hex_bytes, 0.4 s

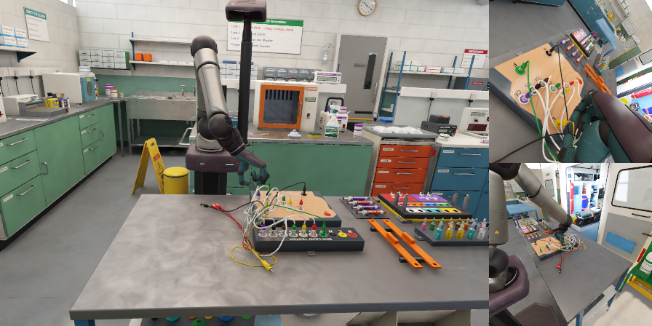R 49 378 932, 4 99 -15, 99 -1 17, 11, tips 18 28 106, 17 66 108, 6 43 74, -10 40 66, -21 39 60. Base. Camera 506, 1 30 95, 100 -5 0

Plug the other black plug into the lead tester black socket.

A945658737FBB2F2D4E1A800800800800800800800800800800800800800800800800800800
